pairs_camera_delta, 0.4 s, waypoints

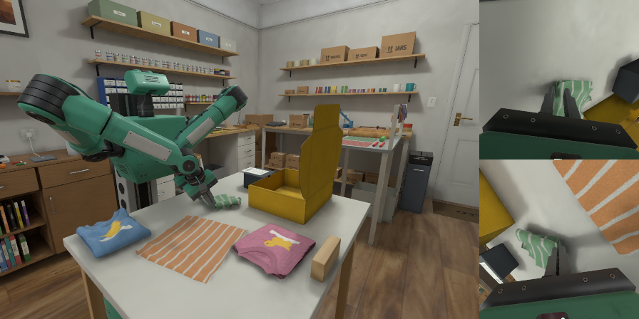R -106 163 857, 34 76 55, -74 58 -34, 2. L -157 145 931, 47 81 36, 75 -58 32, 18. Base. Camera 401, 0 -97 -25

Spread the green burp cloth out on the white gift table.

R: position x=+0 y=+0 z=+0 grip=-1 | L: position x=-13 y=-22 z=-9 rotation rx=+0.0 ry=+0.0 rz=+0.0 | base forward=+0 left=+0 turn_left=+0.0
